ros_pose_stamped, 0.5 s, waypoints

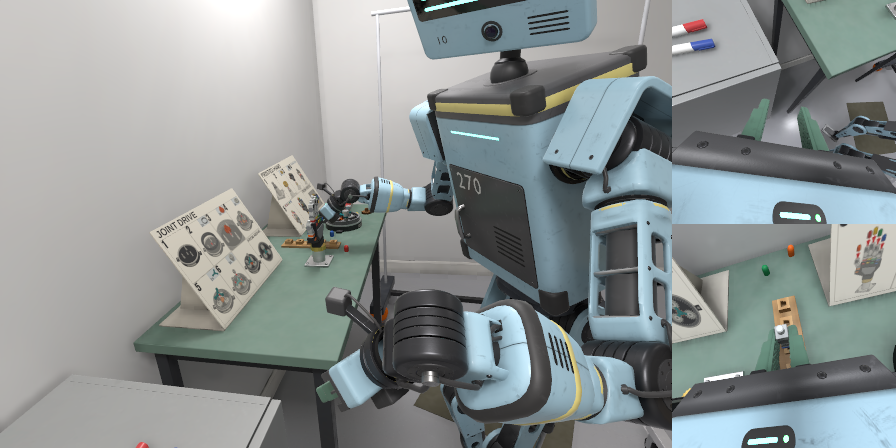R 387 -625 879, 68 -34 -64, -46 -89 -1, 14. L 517 300 973, 32 -63 -71, -89 -45 0, 41. Base. Camera 604 722 1354, -22 -92 -33, -97 25 -7
right_pose: {position: {x: 0.3869, y: -0.6249, z: 0.8790}, orientation: {x: 0.880, y: -0.216, z: 0.412, w: 0.094}}
right_gripper: {position: 0.0142}
left_pose: {position: {x: 0.5170, y: 0.2996, z: 0.9732}, orientation: {x: 0.789, y: -0.483, z: 0.323, w: 0.200}}
left_gripper: {position: 0.0408}
base: {forward: 0.0000, left: 0.0000, turn_left: 0.000}

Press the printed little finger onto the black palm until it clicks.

right_pose: {position: {x: 0.3640, y: -0.5713, z: 0.9467}, orientation: {x: 0.934, y: 0.073, z: 0.349, w: -0.027}}
right_gripper: {position: 0.0002}
left_pose: {position: {x: 0.5167, y: 0.2993, z: 0.9733}, orientation: {x: 0.789, y: -0.483, z: 0.323, w: 0.200}}
base: {forward: -0.0001, left: 0.0000, turn_left: 0.000}
